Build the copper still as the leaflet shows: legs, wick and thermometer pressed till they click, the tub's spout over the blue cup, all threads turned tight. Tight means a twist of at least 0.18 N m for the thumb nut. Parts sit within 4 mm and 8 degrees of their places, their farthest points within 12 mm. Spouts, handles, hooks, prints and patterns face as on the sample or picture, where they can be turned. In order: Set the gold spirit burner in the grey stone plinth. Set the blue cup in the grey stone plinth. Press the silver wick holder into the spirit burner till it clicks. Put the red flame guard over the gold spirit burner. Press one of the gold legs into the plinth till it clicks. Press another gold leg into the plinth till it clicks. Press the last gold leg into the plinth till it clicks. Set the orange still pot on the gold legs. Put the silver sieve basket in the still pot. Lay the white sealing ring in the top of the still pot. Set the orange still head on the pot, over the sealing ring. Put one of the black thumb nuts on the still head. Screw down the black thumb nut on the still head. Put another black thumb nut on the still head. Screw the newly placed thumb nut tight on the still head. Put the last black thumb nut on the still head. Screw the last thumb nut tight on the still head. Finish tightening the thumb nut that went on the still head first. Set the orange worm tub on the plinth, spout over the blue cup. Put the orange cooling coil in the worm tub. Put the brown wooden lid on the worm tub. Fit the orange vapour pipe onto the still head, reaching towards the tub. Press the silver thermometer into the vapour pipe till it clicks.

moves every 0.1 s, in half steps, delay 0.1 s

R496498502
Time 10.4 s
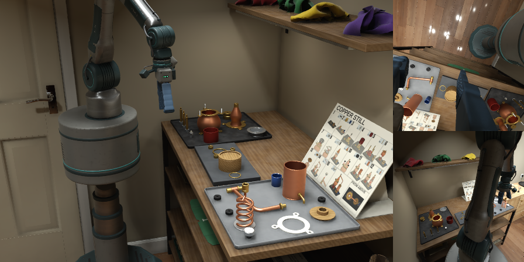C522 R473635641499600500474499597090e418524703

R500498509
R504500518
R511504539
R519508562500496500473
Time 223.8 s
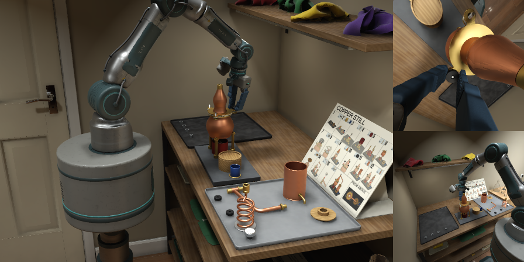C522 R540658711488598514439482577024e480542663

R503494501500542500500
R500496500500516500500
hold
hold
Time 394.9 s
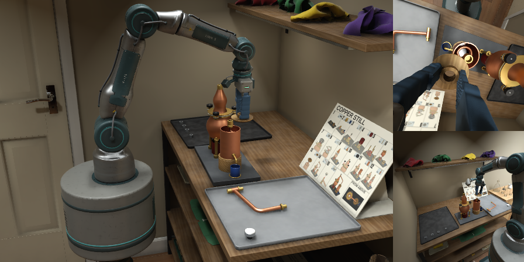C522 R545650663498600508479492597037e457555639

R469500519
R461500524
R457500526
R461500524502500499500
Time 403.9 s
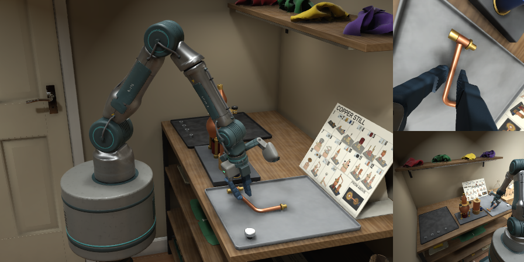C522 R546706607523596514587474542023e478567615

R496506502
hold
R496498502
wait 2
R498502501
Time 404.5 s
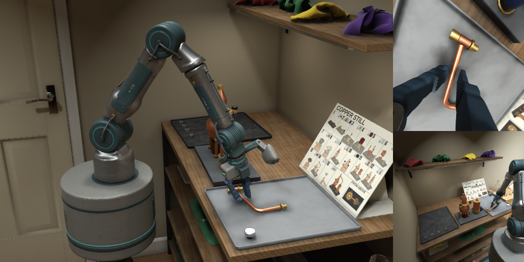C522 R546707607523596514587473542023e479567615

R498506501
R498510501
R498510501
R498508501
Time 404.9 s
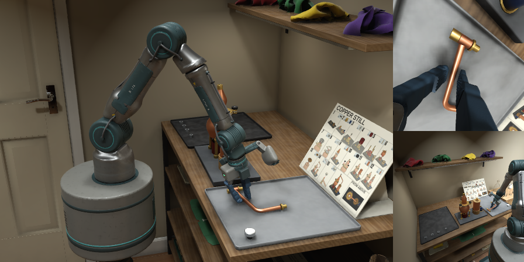C522 R546709607523596514587474542023e480568615

R498508501
R498508501
R498498501
R499496503
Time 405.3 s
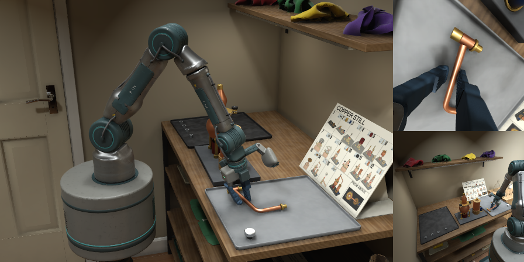C522 R546711607523596513587474542022e481569615

hold
hold
hold
hold
R498500501502500499484
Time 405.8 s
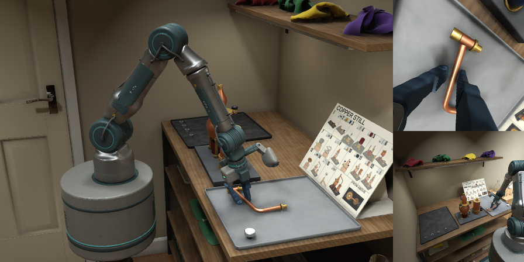C522 R546710607523596514587474542023e481569615

R498504501
R498506501
R498508501
hold
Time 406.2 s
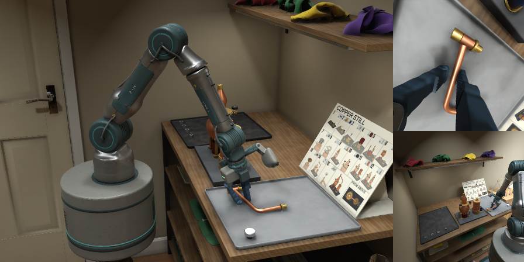C522 R546711607523596514587474542021e482569614

R501506502
hold
hold
hold
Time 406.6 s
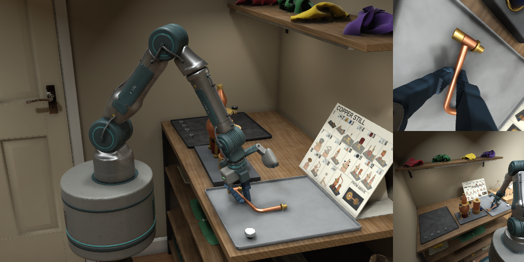C522 R546711607523596514587473542012e482569614

hold
hold
R498494501
R502484504
R508464512499502503500
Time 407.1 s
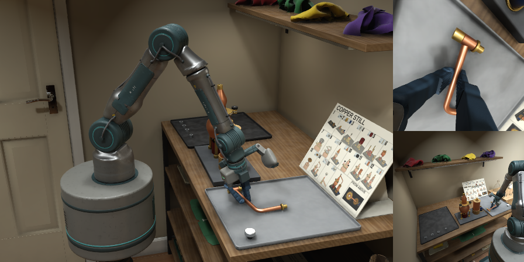C522 R546711607523596514587473541012e481569614

R517450527499506503500
R536448550496514506500
R553460568495520509500
R563472581494524511500
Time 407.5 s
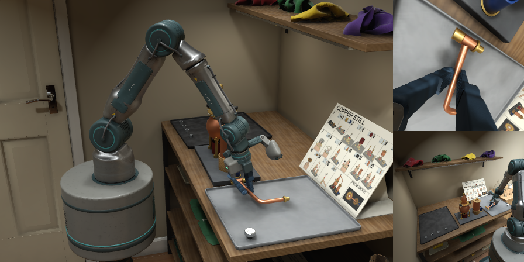C522 R550703612521597512590476537012e479566619

R565482585494526511500
R565490585492528510500
R567496584491528509500
R566502587491528509500
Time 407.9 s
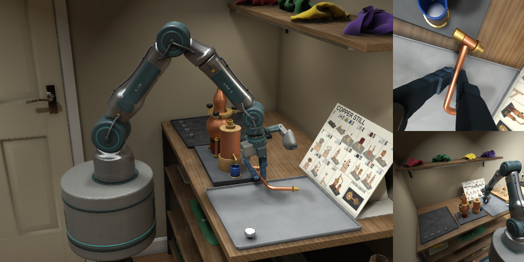C522 R566700631512599502597487519012e488572633

R565506585493528508500
R562514579493526508500
R556522571494522505500
R540532554495514502500
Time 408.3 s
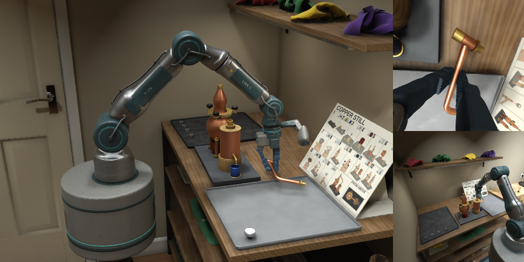C522 R579702648505600493600495501012e500583643

R525538535498508501500
R509532516
R502522504
R500508500
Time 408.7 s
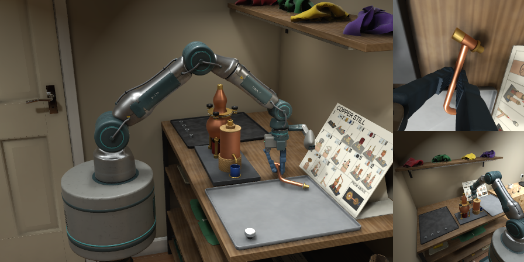C522 R584710654504600491600496495012e505590647

hold
hold
R497504499500500500510
R497506499
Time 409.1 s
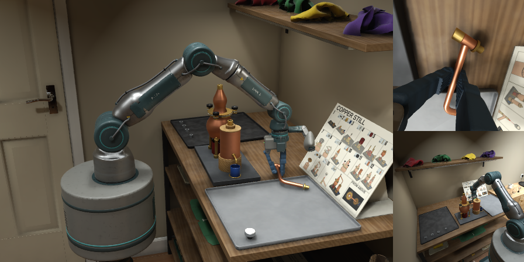C522 R584710654504600492600496496012e505590647

R498506501506498499500
R498502501514498496500
R497496499522498495500
R498496501526496495500
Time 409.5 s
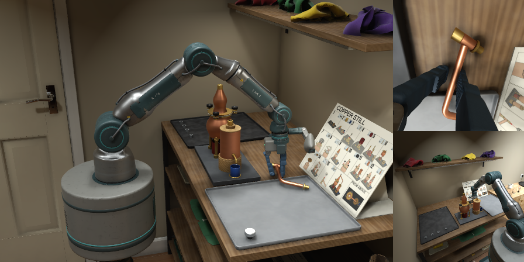C522 R584711655506600500600494496022e505589644

R501496502531496495500
R499498503534496493500
R499496503536496492500
R499496503536496492500
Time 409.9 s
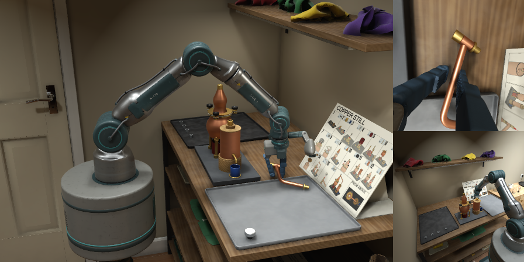C522 R584711655509597523600491497022e504588637

R501494502536494492500
R499496503536494492500
R499496503536496492500
R500496504536496492500
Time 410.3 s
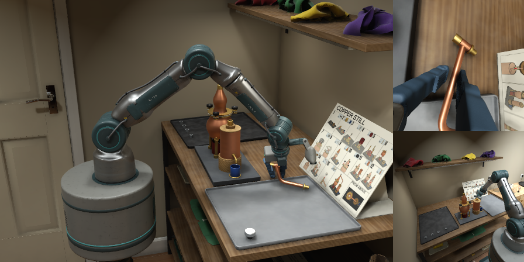C522 R585710656513587547599487498022e506590629

R500496504532496494500
R500496504528496494500
R499498503524496494500
R499498503520498495485
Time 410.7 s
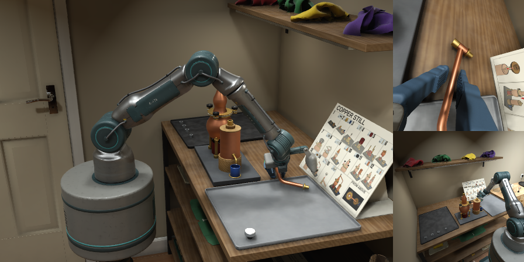C522 R585710656515575565598483497022e508594622

hold
R499500503504500498500
hold
hold
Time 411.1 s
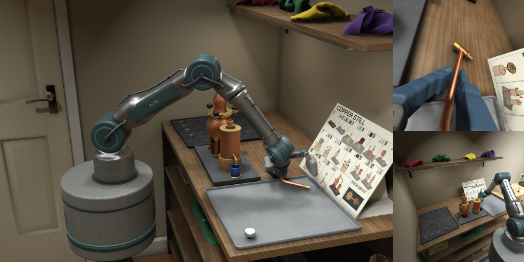C522 R585710656516571569598482496013e509595621

hold
R497490503
R496480502
R496462502
R494448501
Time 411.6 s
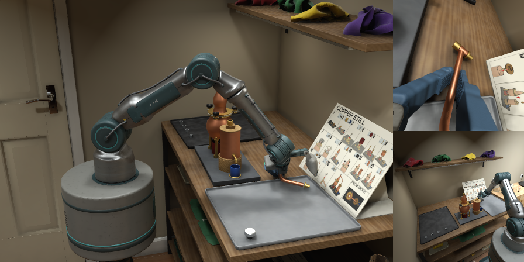C522 R585706656515571569598482496013e508593621

R485426500
R472406497
R456394496
R445394494
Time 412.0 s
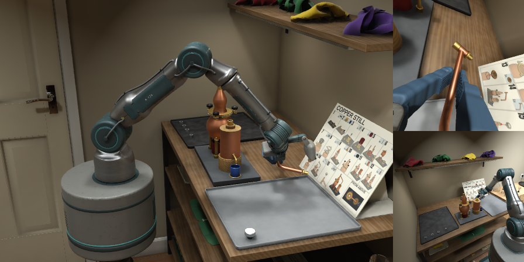C522 R580689655516571569598482496013e498581622

R436398494
R429402493
R422406493
R422408492
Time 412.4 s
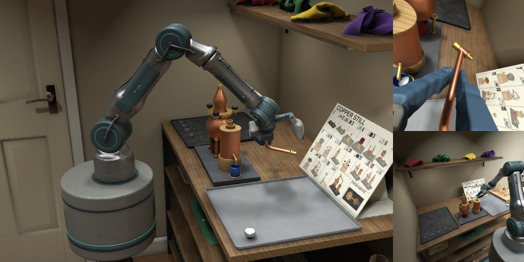C522 R568672654516571569598482496013e485570622

R419412491
R422418492
R429432495
R443446495
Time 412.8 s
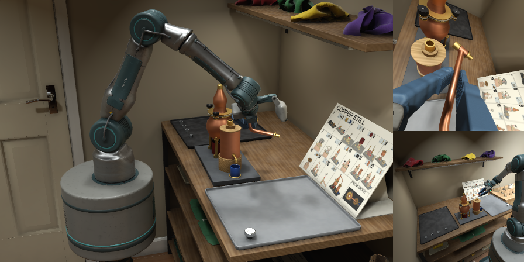C522 R551653652516571568598482496013e461557624

R461462496
R475476498
R487488499
hold
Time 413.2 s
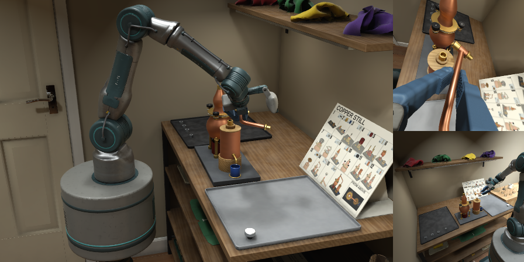C522 R545648651515571569598482496013e455555625

hold
hold
R498496501
R498492501e504496500
R498484501e504488500
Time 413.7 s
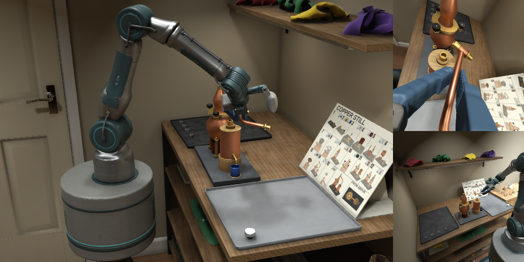C522 R545647651515571569598482496013e455554625

R496476502e504478500
R496470502e504472500
R496462502e504466500
R498456501e504460500
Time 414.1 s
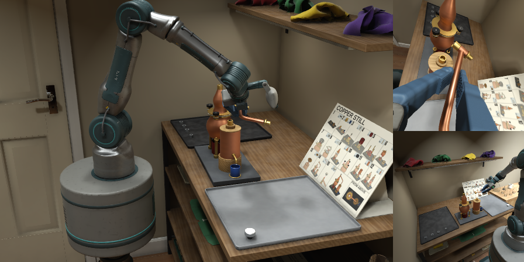C522 R545643651515571569598482496013e455551625

R498450501e502456499
R498444501e500456500
R496444502e498456501
R496448502e500456500
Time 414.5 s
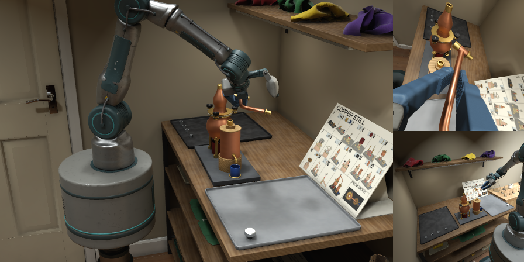C522 R546631651515571569598482496013e454539625

R496452502e504458500
R498454501e504458500
R498454501e504458500
R498454501e504458498
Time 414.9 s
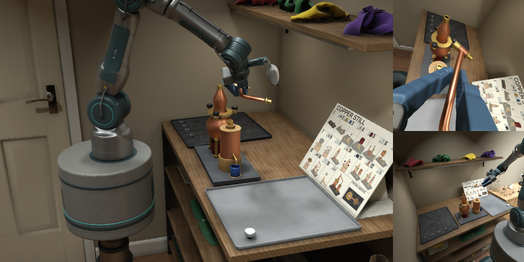C522 R546622651515571569598482496013e454530625

R496456502e504458500
R496454502e504458498
R496454502e504458500
R496452500e504458498
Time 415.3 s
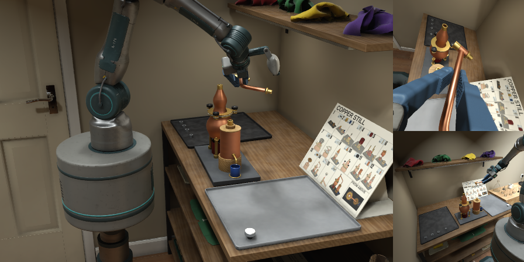C522 R546613651515571569598482496013e454521625

R496454500e504458500
R498454501e504458500
R498452501e504458500
R496452502e504458500
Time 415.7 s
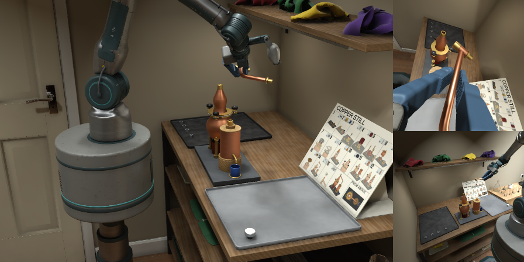C522 R546604651515571569598482496013e454512625

R496454502e504458500
R496454502e504458500
R496454502e504458500
R496454502e504458500
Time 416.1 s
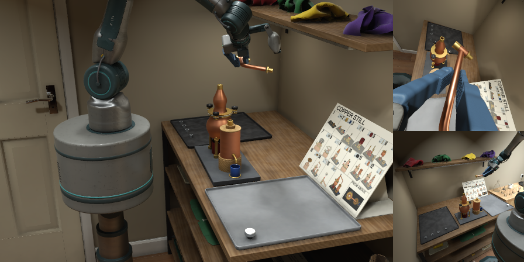C522 R546596651515571569598482496013e454505625

R496452502e504458500
R498454501e504458500
R498456501e506458499
R496456502e506458499
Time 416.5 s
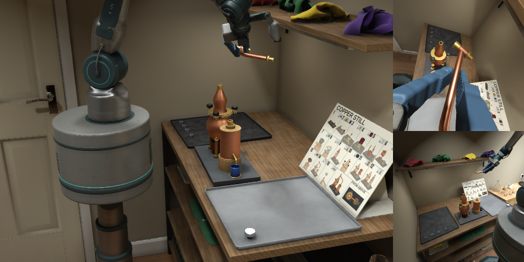C522 R546586651515571569598482497013e454494625

R496452502e504456500
R496448502e502456499
R496450502e502456499
R496454502e504458500
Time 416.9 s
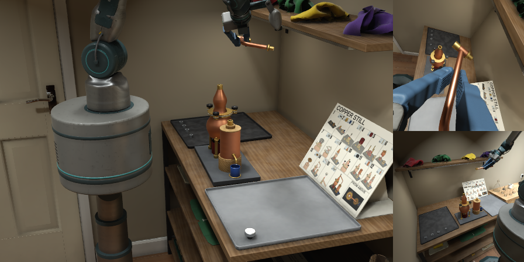C522 R546576651515571569598482496013e454485625

R496454502e504458500
R496454502e504458500
R496454500e504458500
R496454500e504458500
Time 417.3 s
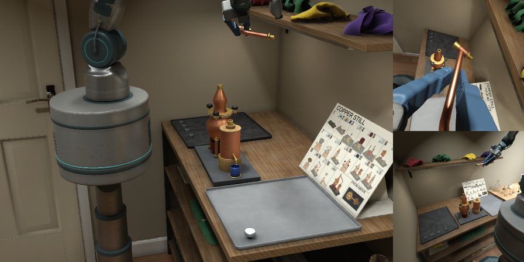C522 R546567651515571569598482497013e454476625

R496454502e504458500
R496454502e504458500
R496456502e506458499
R496462502e508458499
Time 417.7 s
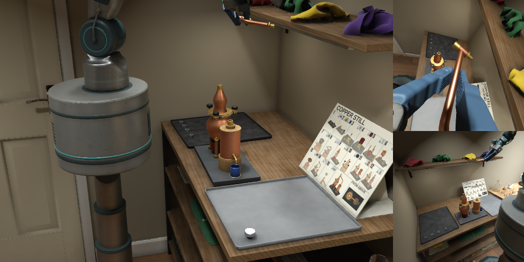C522 R545558651515571569598482497013e454467625

R496470502e510464498
R496478502e508476499
R496484502e506488499
hold
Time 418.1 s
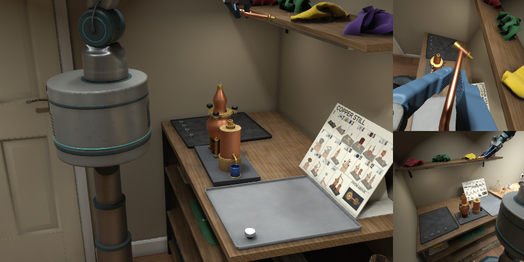C522 R546554651515571569598482497013e455461625

hold
hold
R487500499
R473508499501500502500
R451520498501498506500
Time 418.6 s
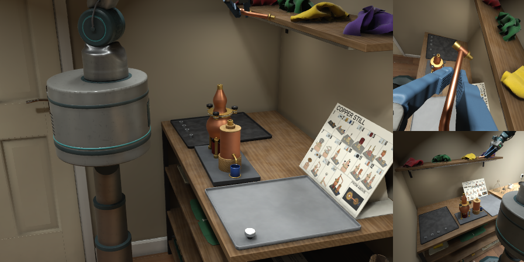C522 R544555651515571569598482496013e454460625

R433530497501496513500
R420538497502494523500
R416542499504494533500
R421546501504492538500
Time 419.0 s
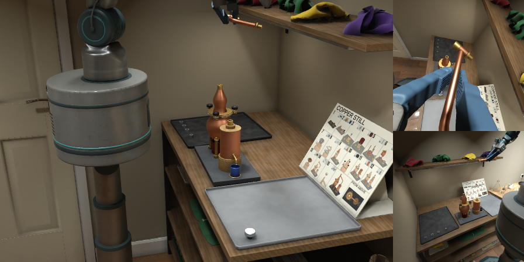C522 R531561650505571570600494499013e453460624

R427546504504492538500
R431546507504492538500
R433548513505492540500
R443554519505492540500
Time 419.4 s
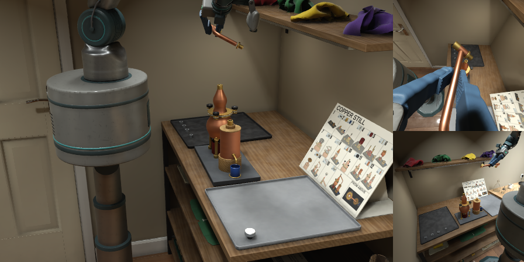C522 R516572651483567572598521504013e462463622

R458558528504492538500
R482558537504492538500
R505554544504490538500
R525546546503490536500
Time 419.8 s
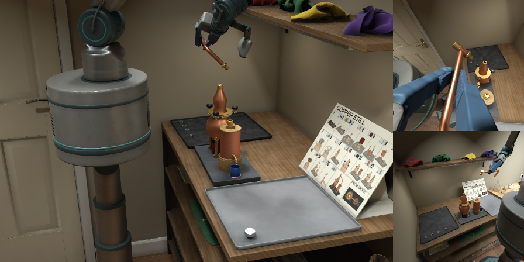C522 R510584656461556573587548510013e482474622

R537538547503492536500
R540536545503494536500
R540538544503494536500
R538542540503492536500
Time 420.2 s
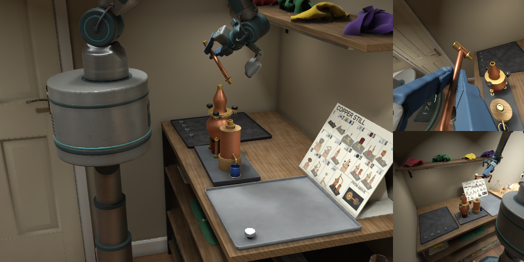C522 R518593666442542570571569517013e502491626

R534546537504492538500
R533554533504492538500
R527560530503492536500
R521570523504492533500
